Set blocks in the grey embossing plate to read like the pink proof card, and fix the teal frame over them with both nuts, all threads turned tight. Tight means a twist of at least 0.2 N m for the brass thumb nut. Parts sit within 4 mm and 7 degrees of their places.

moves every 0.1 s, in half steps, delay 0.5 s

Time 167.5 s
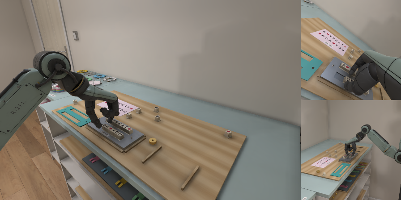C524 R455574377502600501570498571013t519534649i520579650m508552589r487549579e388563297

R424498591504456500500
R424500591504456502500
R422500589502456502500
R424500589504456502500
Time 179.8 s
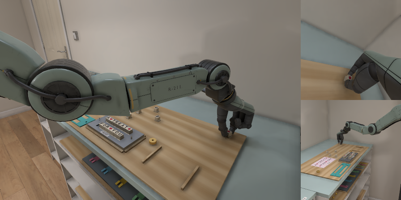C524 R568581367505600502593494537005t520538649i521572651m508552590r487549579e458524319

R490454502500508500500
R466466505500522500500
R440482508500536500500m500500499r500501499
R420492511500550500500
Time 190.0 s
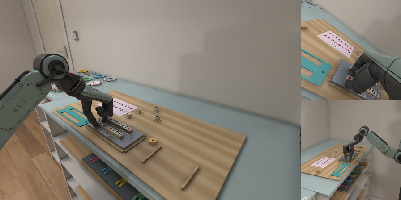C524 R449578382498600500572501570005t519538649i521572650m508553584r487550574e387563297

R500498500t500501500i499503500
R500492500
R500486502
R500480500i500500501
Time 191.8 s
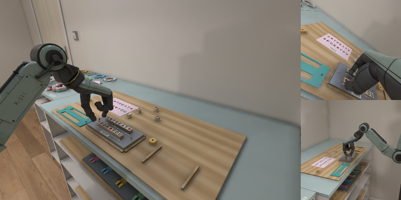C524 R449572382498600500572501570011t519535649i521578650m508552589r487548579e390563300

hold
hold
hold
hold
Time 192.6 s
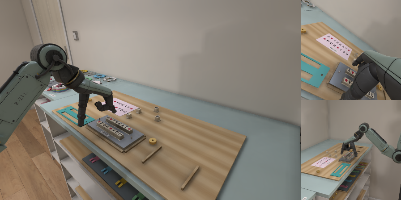C524 R449572382498600500572501570082t519487647i519624649m508552589r487548580e390563300

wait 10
R494492504t500507501i500497501
R484486511502498500500t500511501i500494501
R471490521504498502500t500513501i500491501
R459496530504496502500t500511500i500490500
R451498536506496504500t500511500i500490500
R446500538506496504500t500510500i500490500
R444500538506494504500i500490498
R444500538508494506500t500505496i500490493
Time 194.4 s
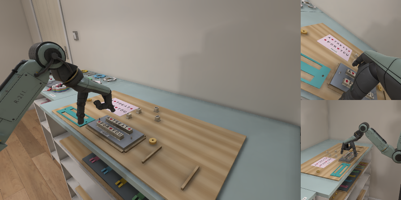C524 R446570384498600501571501570071t519496649i520619650m508552589r487548580e389563301

R446500540508496506500t500504495i500496496
R446500540506496506500i500498496
R444500540506494504500
R446502538506494504500t500501500i500497498
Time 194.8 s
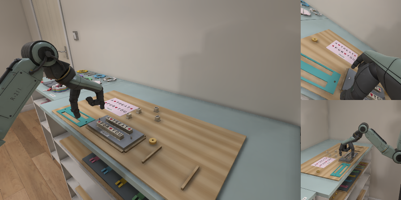C524 R435570392496600504569500572051t519509649i520606650m508552589r487548580e388563302

R453508532506496506500t501501498i500500499
R461516527506496504500t498501498
R475528517t499500498
R488538510502498502500
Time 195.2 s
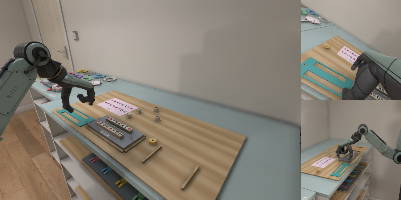C524 R423570401492599509566499575042t519514644i520598644m508552589r487548580e387563304

R496534504t501500500
R500522500
R500510498
hold
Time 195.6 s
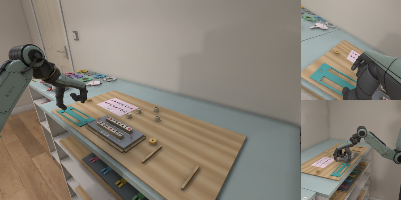C524 R413573408489599512564498577041t519515642i520597643m508552589r487548580e385563304

hold
hold
R500506500
R500512500
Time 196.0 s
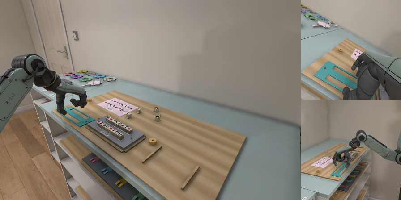C524 R412579409488599512563498577041t519515642i520598643m508552589r487548580e385563301

R500514500
R500514500
R500516500
R500514500
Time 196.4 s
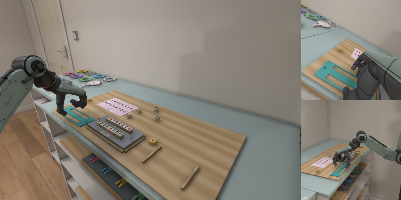C524 R412580409488598512563498577041t520515642i520598643m508552589r487548580e385563301

R500508500
hold
Rt500499500
Rt500501497i500498497
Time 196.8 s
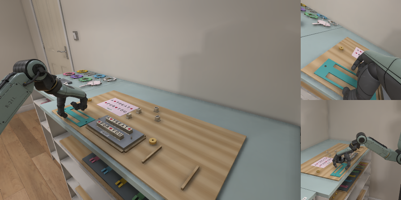C524 R412583409488598512563498577041t520515642i520598643m508552589r487548580e384563299

R500506500t500503500i500496500
R500506500t501509499i501492499m500500497r500500497
R500506500t501513498i502488498m500500496r500500496
R500508500t501515497i502488496
Rm500500496r500500497
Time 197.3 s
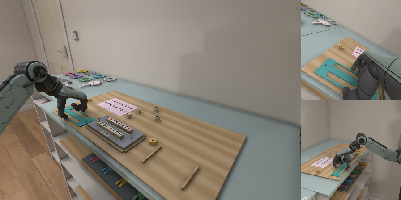C524 R412584409488598512563498577041t520515641i520597642m508552589r487548580e384563299

Ri501488497m500500496r500500497
Rm500500496r500500497
Rm500500496r500500497
Rm500500496r500501497
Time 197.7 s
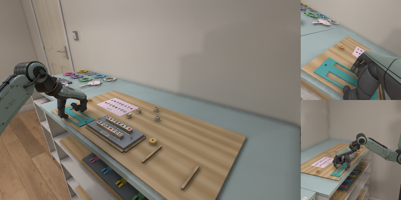C524 R412584409488598512563498577035t520518640i520593641m508552586r487549576e384563299

hold
Rm500501497r500501497
R502504500
R502500500
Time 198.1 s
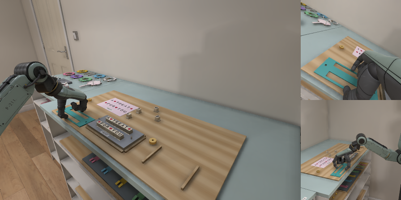C524 R412584409487598512563499577036t520518640i520593641m508553581r487549572e384563299

R500494500m500501499r499502499
R500488500
R500482500502502500500
R500480500
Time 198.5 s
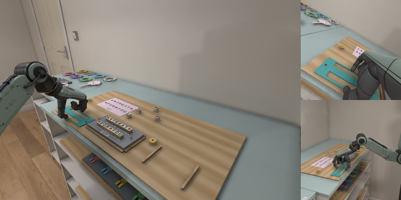C524 R412584409487598512563499577036t520518640i520593641m508553577r487550569e384563299

R502474498
R508466496
R523462487
R543464474
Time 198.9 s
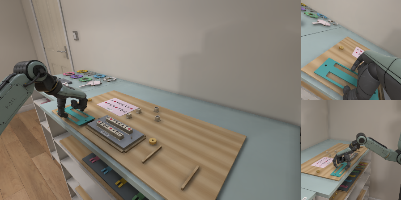C524 R412582409488598513564498577037t520518640i520593641m508554576r486552568e384563300

R564474460
R580486449
R588496443500502502500
R590500443
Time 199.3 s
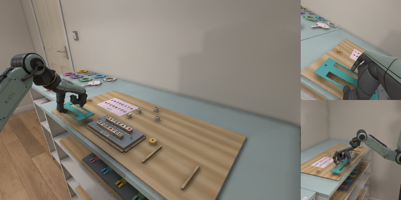C524 R414575407488598513564498577037t520518640i520593641m508554576r486552568e385563302

R590502443
R590500443
R588500443498502500500
R586500445
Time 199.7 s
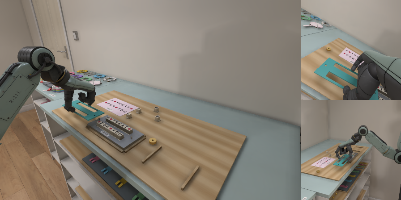C524 R431571397487598514564498577037t520518640i520593641m508554576r486552568e387563300

R574506453500502500500
R555514464
R535516479
R514514491
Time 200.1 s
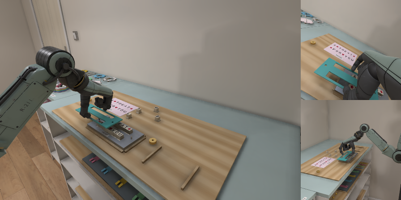C524 R451572384486598514565499576037t520518640i520593641m508554576r486552568e391563299

R502510498
hold
hold
hold
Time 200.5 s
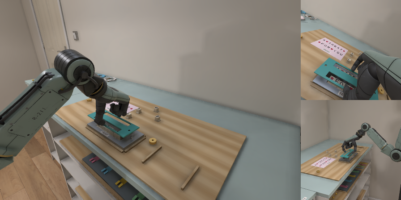C524 R464574376486598514565499576037t520518640i520593641m508554576r486552568e395563299

R500500500
R498502500500500502500
hold
R500502500
R500504500
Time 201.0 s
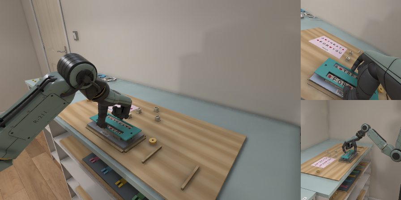C524 R464575376486598514565499576037t520518640i520593641m508554576r486552568e395563299

R500504500
R500504500
R500504500
hold
hold
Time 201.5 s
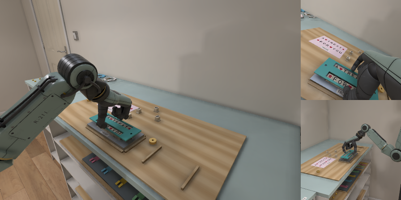C524 R464576376485598514565499576037t520518640i520593641m508554576r486552568e394563299

hold
R500500500498498500500
hold
R500502500
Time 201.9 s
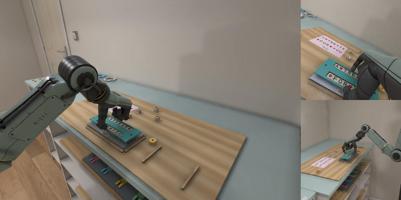C524 R464577376485598514565499576037t520518640i520593641m508554576r486552568e394563299

R498502500500500502500
R498504500
R500504500
R500506500
R500506500
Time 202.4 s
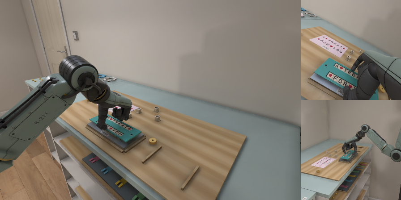C524 R464577376485598513565500576037t520518640i520593641m508554576r486552568e394563299

hold
hold
hold
Rt500507499i501494499
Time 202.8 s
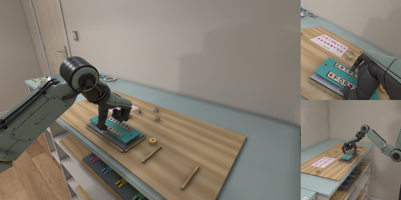C524 R464578376484598513565500576037t520518640i520593641m508554576r486552568e394563299

Rt500500499i500499500
Rt500499501i500501501
Rt500499502i500501502
Rt500499503i500502503m500500501r500500501
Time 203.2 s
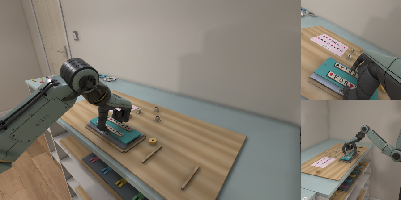C524 R464579376484598513565501576037t520518640i520593641m508554576r486552568e394563299

Rt500497504i500503504m500499506r500498505
Ri500504503m500498509r501497508
Rm500498509r501497508
Rm500500507r500499506
Rr500500504
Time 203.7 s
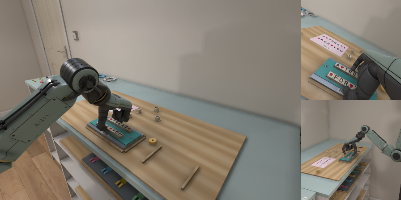C524 R464579376484598513565500576038t520517641i520594643m508554576r486552568e394563299

Rt499499500m500500503
hold
hold
R500488500t500503494i500497494
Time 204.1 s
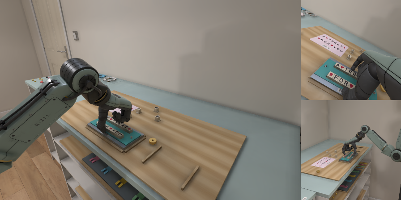C524 R464579376484598513565500576042t520514645i520598646m508552586r487548576e394563299

R498478502t502507487i501494488
R489472516500500498500t503510485i502492485
R479472533t502510489i502491490
R460482556498500496500t501509495i502491496
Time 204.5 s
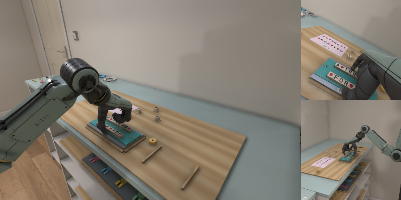C524 R464579376484598513565500576042t519514645i520598646m508552589r487549579e394563299

R445494580496500494500t500500501i500500501
R438498592496500492500t499496501i500499500
R434500596498500492500t500498500i500498500
R432500597498500494500t500501499
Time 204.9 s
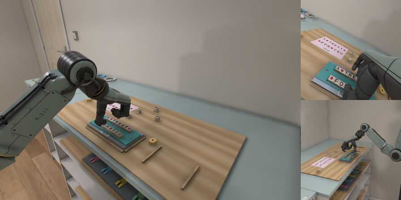C524 R461573379485598513565500576027t522524630i522589631m508552589r487549579e396562301

R432498601498500494500t501503499
R430500601498502492500t500503500
R430500601498502492500t501503499i501497499m500500499r500500499
R430498601498500492500t500501500i500500499m500501500r500500501
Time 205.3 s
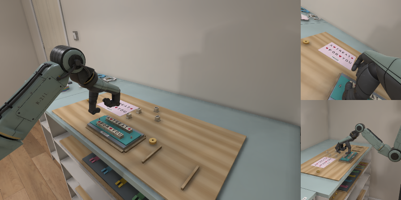C524 R448572399491599510565499576025t521524630i522585631m508552589r487549579e395562307

R432500599498500494500t500501500
R434510596498500494500t500502500i500501500m500500501r500500501
R441518588498500494500t500502500
R453530566498500494500
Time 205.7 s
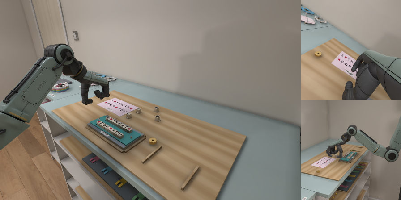C524 R433572421497600507566497575020t522528629i523582631m508552589r487549579e393559321

R470538543
R487534520
R498524504
hold
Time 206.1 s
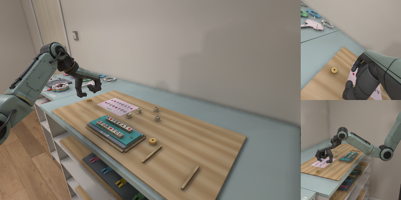C524 R419575443502600504566495575018t522530629i523582630m508553590r487549580e389553336

R502504498
hold
hold
R502512504
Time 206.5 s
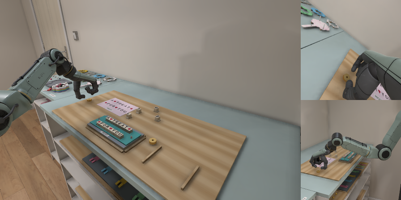C524 R414581449504600504566495575018t522530629i523582630m508552590r487549580e387551339

R500522508
R500522506
R500520504
R500514502
R500508500t500501500i500499500
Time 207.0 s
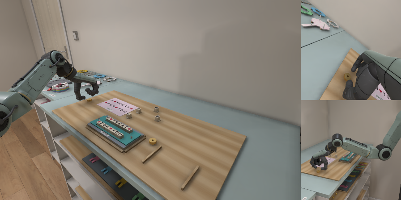C524 R415582449503600504566495575018t522530629i523582630m508552590r487549580e387552339

Rt500504500i500496501
hold
Rt500504500i500495500
Rt500503500i501495500
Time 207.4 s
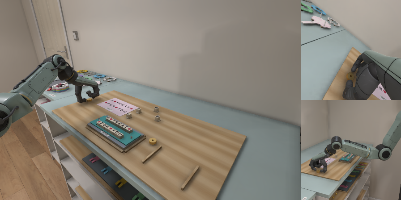C524 R415587450503600504565495575018t522530629i523582630m508552590r487549580e387552339

Ri501495500
Rt500498500i500499500
Rt500500499i500498498m500500498r500500498
Rt500502499i500498498m500499496r500500496
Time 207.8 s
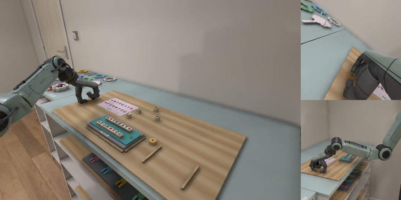C524 R414588450503600504566495575013t522533629i523579631m508552590r487549580e387552339

R500496500t500504499i500496499
R500490500m500500496r500500496
R500482500t500503499m500500496r500500497
R500476498t500504499i501496498m500500496r500500497
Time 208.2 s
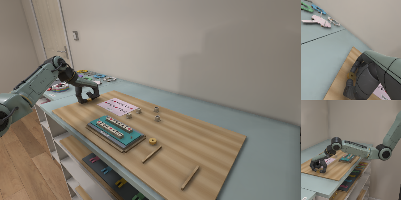C524 R415588450503600504566495575012t522533629i524576631m508552589r487549580e387552339

R504466492i501495498m500500496r500500497
R509458482m500500496r500501497
R522462461
R534474437m500501498r500501498
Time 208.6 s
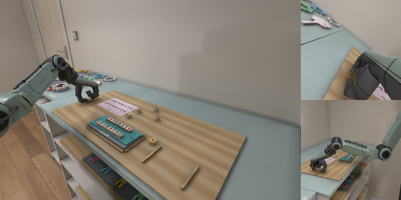C524 R415586450503600504566495575010t522535629i524575631m508552585r487549575e387551339

R545488416
R552496404r500501498
R556500398
R556500398
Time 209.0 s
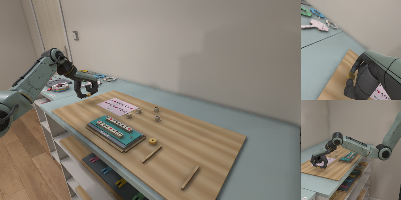C524 R417578446504600504565494575009t522535629i524575631m508552579r487550571e388552337

R556502398
R556502400
R554502402
R550504408
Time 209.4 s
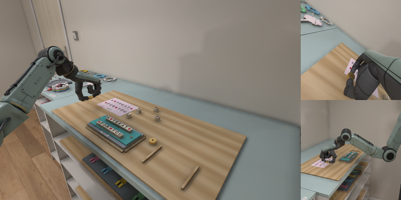C524 R428576425503600505565494575010t522535629i524575631m508553578r487551569e390558322

R539510429
R528516451
R515518475
R506514492
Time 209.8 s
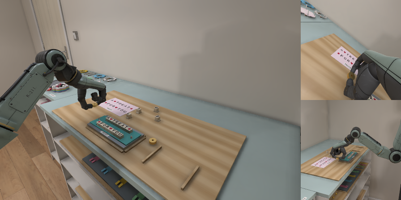C524 R440576403503600505565494575010t522535629i524575631m508553578r487551569e390562306

hold
hold
R498500500
hold
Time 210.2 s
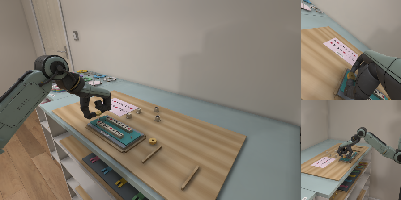C524 R446579391503600505565494575010t522535629i524575631m508553578r487551569e387563299

hold
R500502500
R498502498
R498504498
R500504500
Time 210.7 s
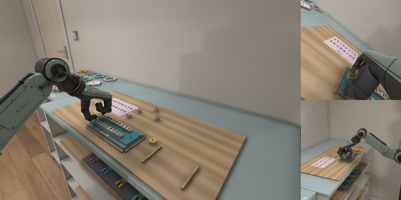C524 R446580391503600504565495575010t522535629i524575631m508553578r487551569e387563298

R500504500
R500506500
R500506500
R500504500
R500502500
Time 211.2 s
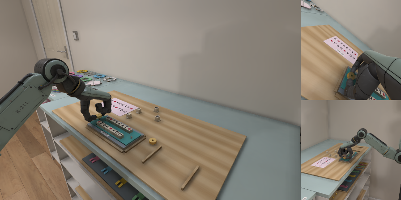C524 R446581391503600504565495575010t522535629i524575631m508553578r487551569e387563298

hold
hold
Rt500502499i500498499
Rt500500501i500500501
